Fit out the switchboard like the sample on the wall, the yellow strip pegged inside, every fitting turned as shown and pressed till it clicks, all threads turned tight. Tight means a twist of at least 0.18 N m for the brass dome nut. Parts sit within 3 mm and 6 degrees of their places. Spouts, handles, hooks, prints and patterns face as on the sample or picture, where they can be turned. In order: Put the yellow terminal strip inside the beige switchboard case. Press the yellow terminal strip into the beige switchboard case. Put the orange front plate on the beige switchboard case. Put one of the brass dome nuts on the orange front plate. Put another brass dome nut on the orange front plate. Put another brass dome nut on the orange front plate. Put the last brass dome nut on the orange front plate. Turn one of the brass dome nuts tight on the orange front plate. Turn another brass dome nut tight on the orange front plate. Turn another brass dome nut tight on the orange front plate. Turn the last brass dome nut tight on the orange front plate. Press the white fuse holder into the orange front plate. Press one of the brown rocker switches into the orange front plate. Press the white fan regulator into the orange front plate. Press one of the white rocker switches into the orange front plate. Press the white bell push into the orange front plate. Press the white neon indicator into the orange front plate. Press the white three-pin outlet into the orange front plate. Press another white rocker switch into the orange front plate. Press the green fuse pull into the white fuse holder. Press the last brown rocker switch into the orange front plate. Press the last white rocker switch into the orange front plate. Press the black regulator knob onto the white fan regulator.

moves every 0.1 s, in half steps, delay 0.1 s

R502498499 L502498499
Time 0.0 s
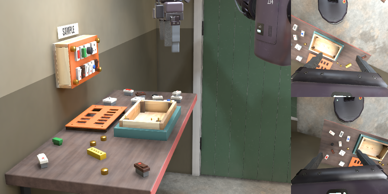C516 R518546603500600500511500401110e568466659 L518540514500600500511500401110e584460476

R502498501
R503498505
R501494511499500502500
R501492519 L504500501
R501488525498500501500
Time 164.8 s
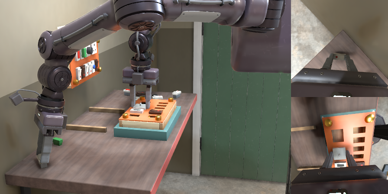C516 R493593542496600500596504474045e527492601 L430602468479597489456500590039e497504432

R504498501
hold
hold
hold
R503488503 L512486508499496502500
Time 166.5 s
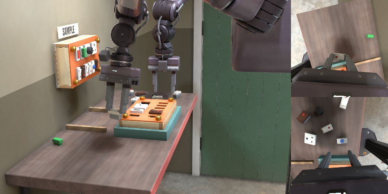C516 R516592581500600500598500481054e555488633 L479583503486597479415500553039e497480452

R519524529500498500500 L594500568501468498500e499492579
R509510513 L587500557501472498500e505490573
L574502547501476498500e506494562
L551508532502482501500e502506542
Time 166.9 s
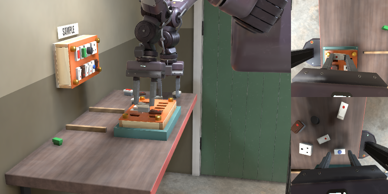C516 R520596588500600500598500482054e561492638 L498583517492597476406500533039e498475469

L530512517502490501500
L515508507501496498500
hold
hold
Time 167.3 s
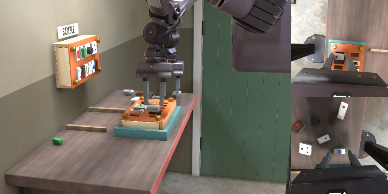C516 R520596587500600500598500482054e561492638 L504585521494597476404501526039e498477476

hold
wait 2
R502498494 L500500494
hold
hold
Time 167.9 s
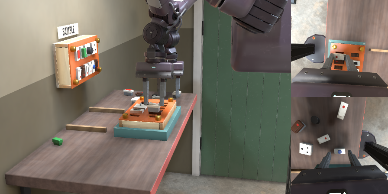C516 R520596587500600500598500482054e561492638 L504585520494597476404501526039e498477475

hold
R501500498
R501504498 L501504496
R501510496500502500500e494516500 L501508496
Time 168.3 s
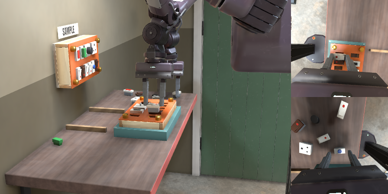C516 R520596587500600500598500482054e561492638 L504585520494597476404501526039e498477475

R503518497e493528502 L501512496
R503524497e490526499 L501514498
R502520499e490516497 L501512498
R502512499500500500460e494510498 L501510498
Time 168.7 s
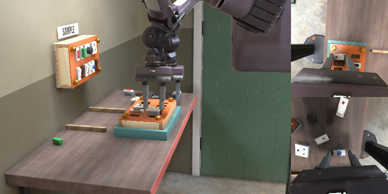C516 R520601587500600500598500482054e560496638 L504588520494597476404501527039e497478476

R501506498500502500460 L502508499
R501502496500502500460 L503508497
hold
hold
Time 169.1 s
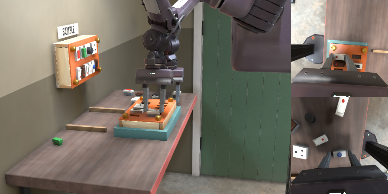C516 R520602587500600500598500481053e559498638 L504590520494597476404501527039e497480477

R502498499500498500460
R502498499502498501490
R501498498502500501490
R501498496500502500490
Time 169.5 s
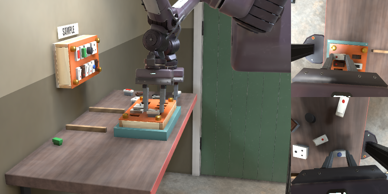C516 R520602587500600500598500481039e559498638 L504590520494597476404501526039e497480477

hold
hold
hold
R501498498 L501504498
L501508498
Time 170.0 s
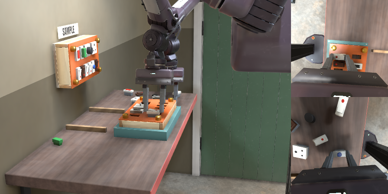C516 R520602587500600500598500481039e559498638 L504590520494597476404501526039e497480477

L501516498
L503522497
L503524497
L503530497
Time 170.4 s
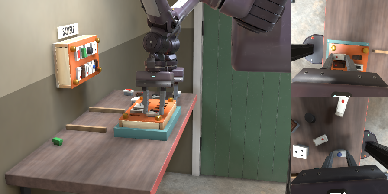C516 R520602587500600500598500481039e559498638 L504592520494597476404500526039e496481478

L503528497
L503530497
hold
hold
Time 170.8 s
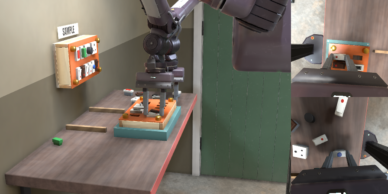C516 R520602586500600500598500481039e559498638 L504592520494597476404500526039e496482478

L503516497
L503504497502500501510
L503502497
hold
L503500497
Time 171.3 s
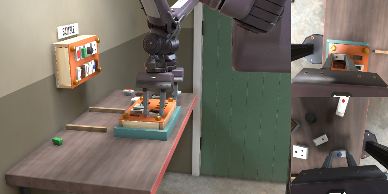C516 R520602587500600500598500481039e559498638 L504592520494597476403500526043e496482478

hold
hold
hold
R501486498 L501488498
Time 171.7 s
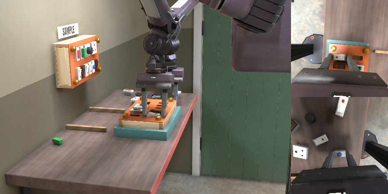C516 R520602587500600500598500481039e559498638 L504593520494597477404500526049e496482477

R502472494 L499478498
R499450481 L487468494502494499500
R494432463 L470464489507484498480e504480459
R486430435500504500500 L445476481511472499500e500490446
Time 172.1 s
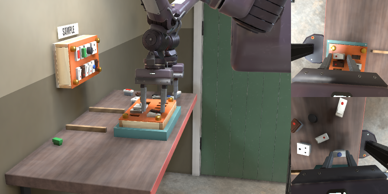C516 R520596585500600500598500481039e560495638 L503588520494597477403500525049e496480475

R482440413501506498500 L426492476515462498500e494506436
R479462398501506498500 L408498472519454499500
R476482391500506500500e421484424 L396500471520448502500
R480494398e431492425 L394500470520446504500
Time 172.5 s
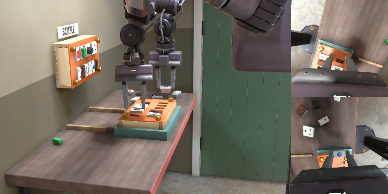C516 R516584568500600500597500477039e548488628 L487585516500599487400500497033e496480460

R485500416500504500500e444502435 L396498471521448506500
R492508443e461508455 L398500471520448508500
R495512467499502502500 L398504471518446510500
R498508485 L395516473517446513500
